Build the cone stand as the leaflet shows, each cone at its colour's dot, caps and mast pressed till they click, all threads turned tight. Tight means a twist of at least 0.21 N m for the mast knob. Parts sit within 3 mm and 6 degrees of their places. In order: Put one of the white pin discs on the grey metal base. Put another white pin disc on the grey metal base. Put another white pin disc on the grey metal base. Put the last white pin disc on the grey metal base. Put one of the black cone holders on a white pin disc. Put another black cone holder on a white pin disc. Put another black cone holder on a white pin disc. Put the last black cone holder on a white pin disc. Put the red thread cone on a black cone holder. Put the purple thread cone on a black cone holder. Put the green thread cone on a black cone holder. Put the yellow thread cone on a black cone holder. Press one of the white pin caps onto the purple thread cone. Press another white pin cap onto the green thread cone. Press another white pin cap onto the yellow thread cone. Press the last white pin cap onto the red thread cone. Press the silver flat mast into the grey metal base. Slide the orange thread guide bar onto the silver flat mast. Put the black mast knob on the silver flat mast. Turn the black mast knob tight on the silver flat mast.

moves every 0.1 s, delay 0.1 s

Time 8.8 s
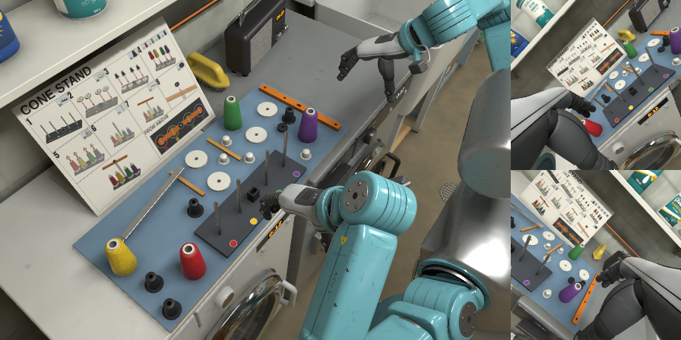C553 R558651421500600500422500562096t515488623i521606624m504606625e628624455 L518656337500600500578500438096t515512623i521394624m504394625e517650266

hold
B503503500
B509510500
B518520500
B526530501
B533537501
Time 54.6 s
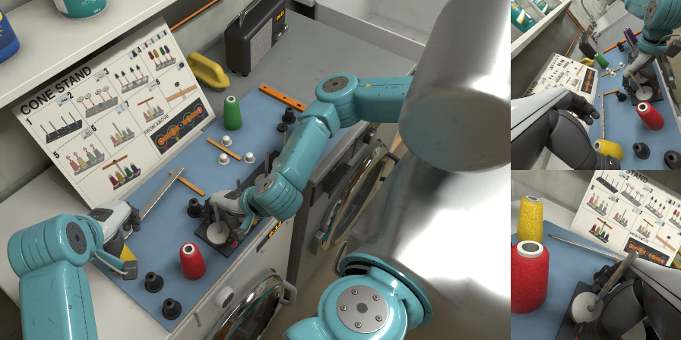C553 R479705364478596483433499575054t515512624i521580626m504582625e545657416 L445662332501600500494500400066t515494624i521413626m504413625e468627244

hold
Rt500497500
hold
R500495500
R500487500
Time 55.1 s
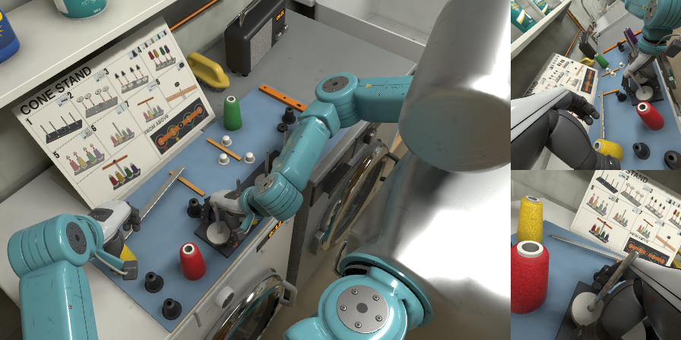C553 R479705364478596483433499575066t515506625i521587626m504587625e545657416 L445662332501600500494500400066t515494624i521413626m504413625e468627244

R500476500
R499465501500499500500
R498456502e492475504
R497449503501499499500e488458506
R494447505503498497500e487442506
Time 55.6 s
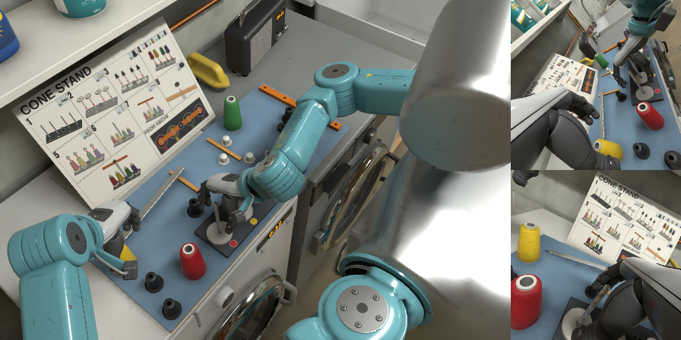C553 R479688365478596482433499574066t515506625i521587626m504587625e543651418 L445662332501600500494500400066t515494624i521413626m504413625e468627244

R489449510504497496500e491434504
R482464517506495493500e496445501
R475489524509493491500e498470498
R473516526510492490500
R475535523508493492500
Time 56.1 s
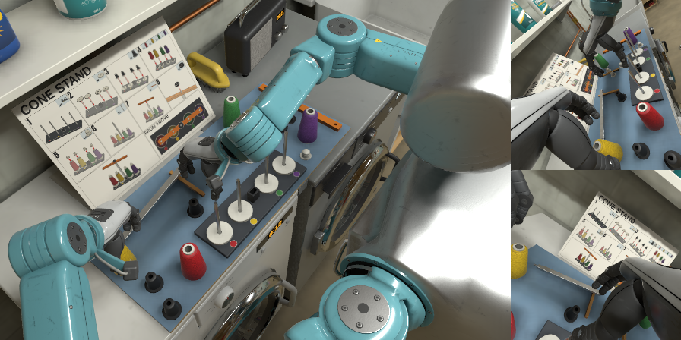C553 R470672374491599492427499568066t515506625i521587626m504587625e539624419 L445662332501600500494500400066t515494624i521413626m504413625e468627244

R482543518506495494500e498528494
R489544512504496497500e499534494
R493539506502498499500e501534494
R496530503501499500500e502527495
R499520502
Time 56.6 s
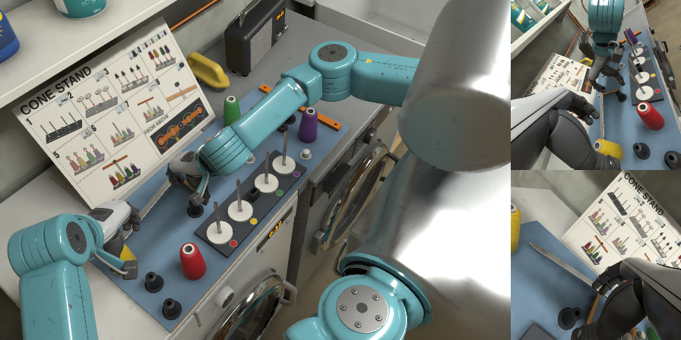C553 R463692381500600500422500562066t515506625i521587626m504587625e538637415 L444662332501600500494500400066t515494624i521413626m504413625e468627244

R500509501
hold
hold
Rt500503500i500499500m500497500
Rt500508500i500494500m500492500
Rt500512500i500490500m500488500
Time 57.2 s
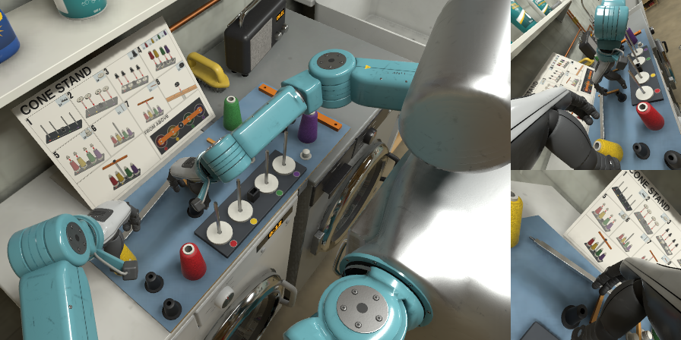C553 R463695381499600500422500562064t515507625i521587626m504586625e538641415 L444662332501600500494500400066t515494624i521413626m504413625e468627244

Rt500511500i500490500m500488500
Rt500509500i500490500m500495500
Rt500503500m500496500
Rt500503500
Ri500497499
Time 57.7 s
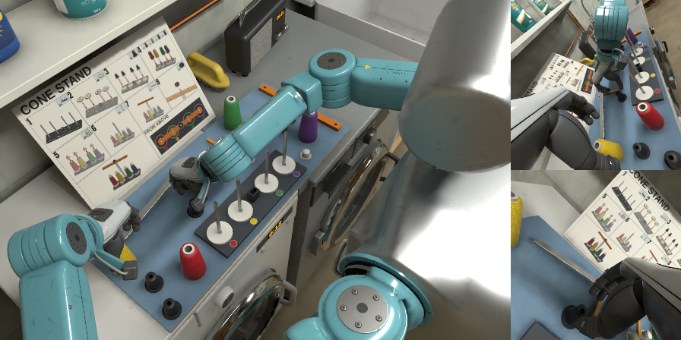C553 R463695381499600500422500562038t515520625i521573626m504574625e538641415 L445662332501600500494500400066t515494624i521413626m504413625e468627244

R500501500t500505499i500496499m500497500
R500507499t500501500i500500499m500499500
R500514499500500499500i500502500
R500517499e501513496
R500516500e503517496
R500512500e503514497
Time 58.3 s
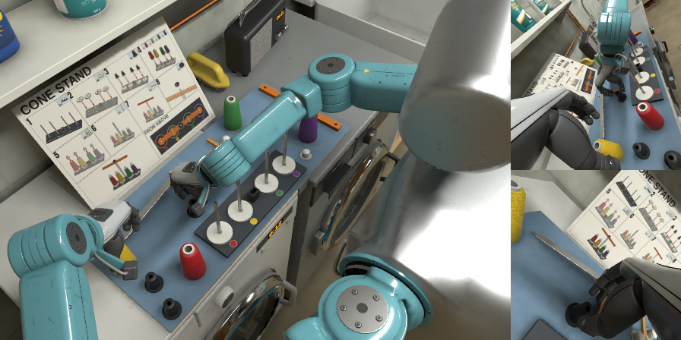C553 R463700381500600500422500562034t515522625i521572625m504571625e538644414 L444662332501600500494500400066t515494624i521413626m504413625e468627244

R500508500
R500505500
R500502500
hold
hold
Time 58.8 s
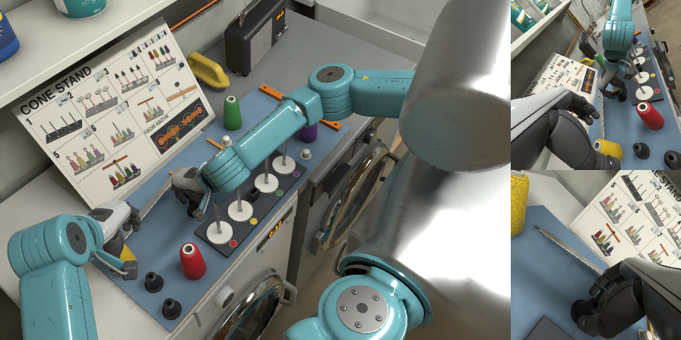C553 R463704381500600500422500562035t515522625i521572625m504571625e539648413 L444662332501600500494500400066t515494624i521413626m504413625e468627244

Rt500506500i500495500m500494500
Rt500512500i500490500m500489500
Rt500512500i500489500m500489500
Rt500505500i500496500m500495500
hold
Rt501505498i499498499m501498499
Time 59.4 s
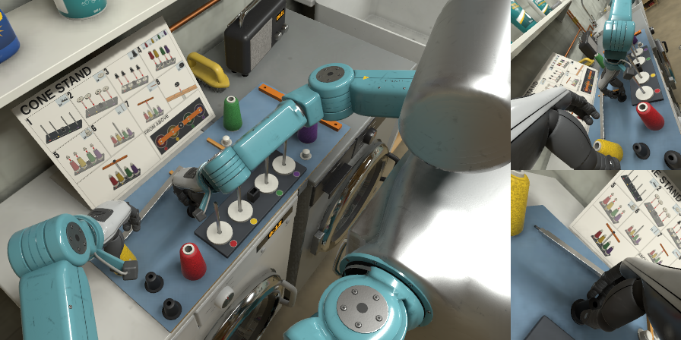C553 R463704381500600500422500562017t515530625i522563626m504562626e539648413 L445662332501600500494500400066t515494624i521413626m504413625e468627244

Rt501509497i499495498m501497498
hold
R500496500t500509498i500495499m500496499
R501487500
R503476500t500508498m500496499
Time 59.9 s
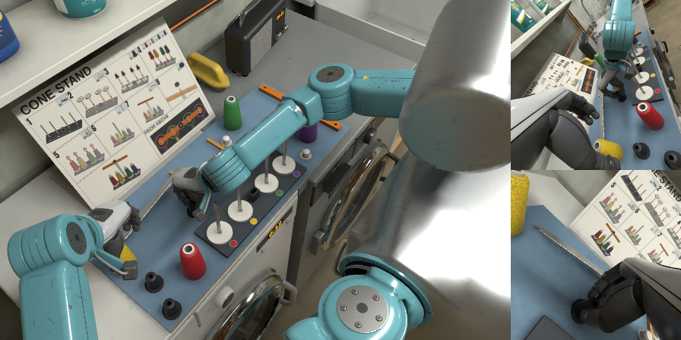C553 R463704381500600500422500562016t515531624i521563625m504562625e539648413 L444662332501600500494500400066t515494624i521413626m504413625e468627244

R505467500501499500500
R509460499
R512454499500498500500e501474513
R517453498500497500500e502464516
R522454498500496499500e505464517
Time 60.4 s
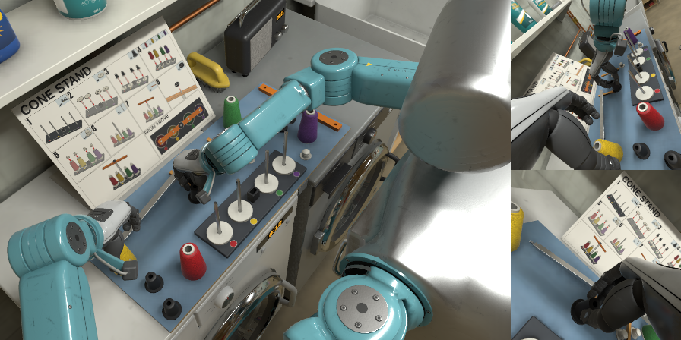C553 R467686381500600500420499561016t515531625i521563625m504562626e539639417 L444662332501600500494500400066t515494624i521413626m504413625e468627244

R529459497500495499500e508474518
R535465497500493499500e511482519
R537475497500493499500e512488518
R534484497500494499500e513484518
R526495498500495499500e510485513
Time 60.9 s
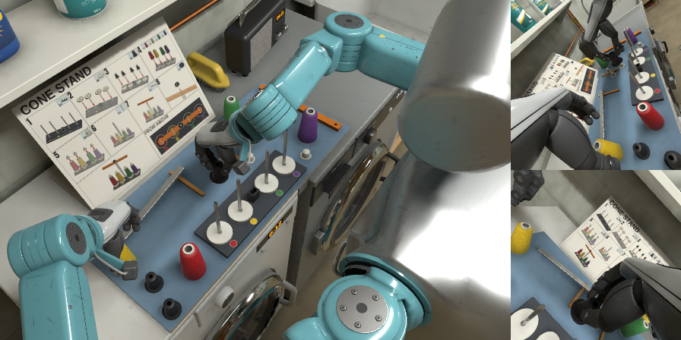C553 R482666379499600501415499552016t515532625i521563625m504562626e544627427 L444662332501600500494500400066t515494624i521413626m504413625e468627244

R515504499500497499500e507493509
R507507499
R503504499
hold
hold
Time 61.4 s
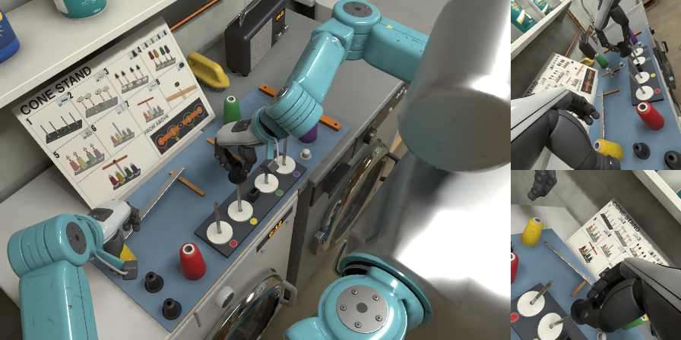C553 R490666378500600501412500548016t515532625i521563625m504562626e547623431 L444662332501600500494500400066t515494624i521413626m504413625e468627244

R500500500500499500500
hold
hold
R500503500
R500506499501500501500
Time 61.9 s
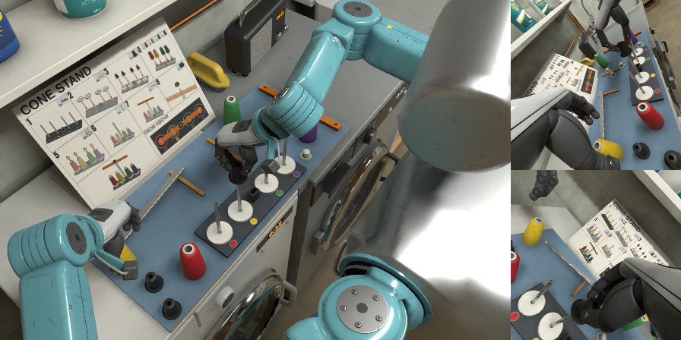C553 R490666378500600501412500547016t515532625i521563625m504562626e547623431 L445662332501600500494500400066t515494624i521413626m504413625e468627244

R500506499
R500505500501500501500
R500505500
R501505500
hold
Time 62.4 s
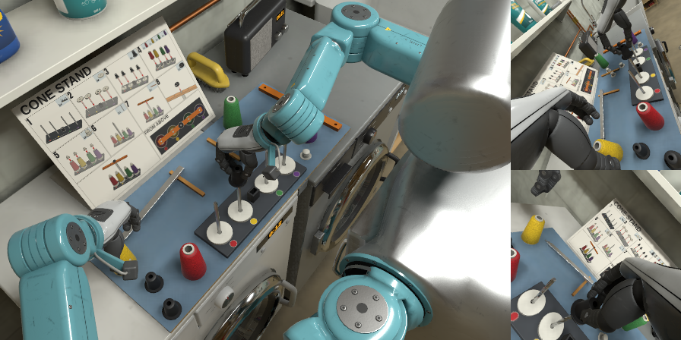C553 R490669378499600502412498547016t515532625i521563625m504562626e547625431 L445662332501600500494500400066t515494624i521413626m504413625e468627244

R500501500
hold
hold
R500508500
R500517500499500500500
R500525501497500501500
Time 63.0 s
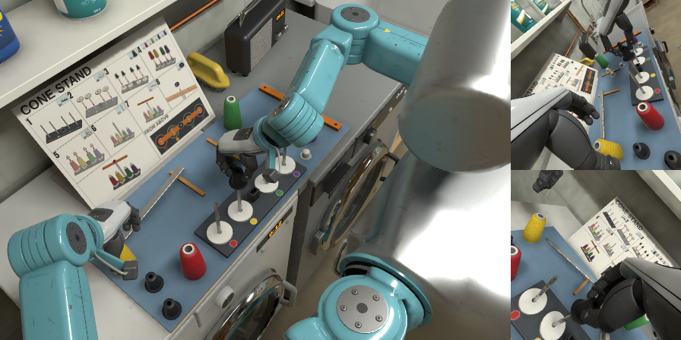C553 R490672378499600502412498547016t515532625i521563625m504562626e547626431 L445662332501600500494500400066t515494624i521413626m504413625e468627244

R501529502494500503500
R501529502489500506500
R502526503485500508500e525526521
R502524503483500509500e529527521
R502524503483499509500e530528517
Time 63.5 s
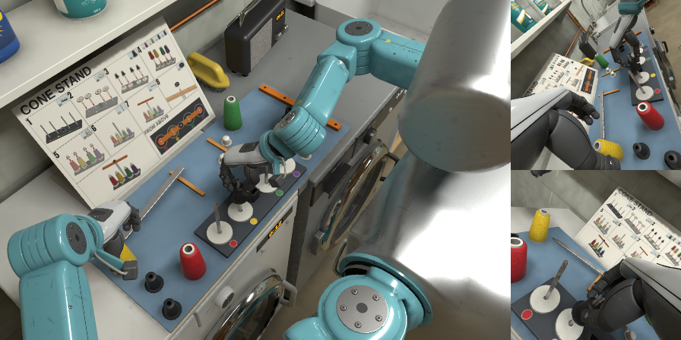C553 R490686378490598484412498548016t515531625i521563625m504562626e553638436 L445662332501600500494500400066t515494624i521413626m504413625e468627244

R501525501489499506500e523525510
R500524500495500503500e512519502
R500520499e505512499
R500515500
R500508500
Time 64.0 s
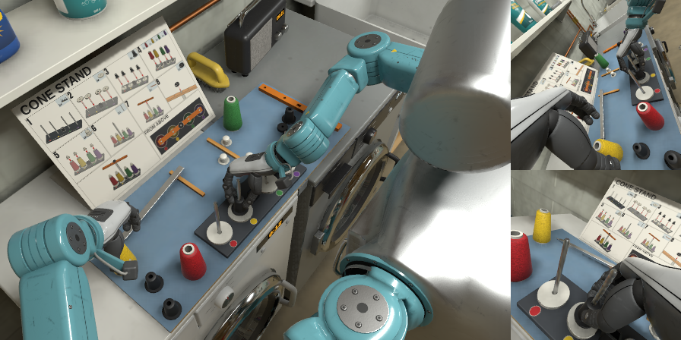C553 R490697378483594472412498547016t515531624i521563625m504563626e563649441 L444662332501600500494500400066t515494624i521413626m504413625e468627244

hold
hold
Rt500504499i500498499m500498499 Lt500494500i500505500m500506500
Rt500501500i500501500m500499500 Lt500488500i500510500m500511500
Rt500499500m500501500 Lt500488500i500511500m500512500
Rt500498500i500502500m500502500 Lt500494500m500507500
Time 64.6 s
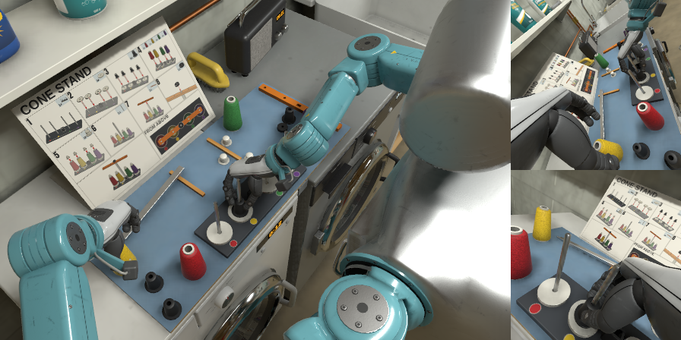C553 R490698378483594472412498547017t514531625i521563625m504562625e563650440 L445662332501600500494500400056t515489624i521418626m504418625e468627244

Rt500498500i500502500m500503500 Lt500497500i500502500m500501500
Rt500497500i500503500m500503500 Lt500501500i500503500m500502500
Rt501492500i500508500m500508500 Lt500497500i500504500m500503500
Rt501493500i500506500 Lt500499500i500502500m500501500
Lt500494499i500504499m500502499
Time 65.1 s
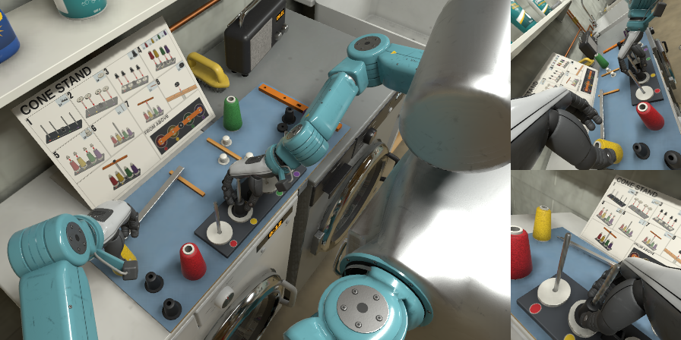C553 R490698378483594472412498547026t514526625i521568625m504567626e563650440 L445662332501600500494500400041t515482624i521426626m504426625e468627244

Lt499500500i500501500m500501500
Lt500497500i500503500m500502500
Lt500499500i500499500
R501496502 L500504501500501500500t500499500
R503488505 L500512502500503500500i500499500
R506478510 L501521503500506500500
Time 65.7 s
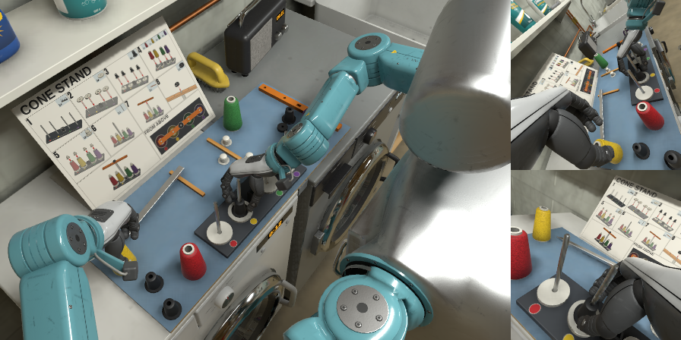C553 R491697379483594472412498547036t515521625i521572625m504572626e563649441 L444663333501600500493500400035t515478624i521428625m504428625e468627244

R509470515500499500500 L502530505500508500500
R512464520501498500500 L503538506500510500500
R514460524501497499500e521469520 L503544506500511501500
R517459528502496499500e527467520 L502544505501510501500e496510508
R520462531503494499500e535469520 L502540505501509500500e496509508
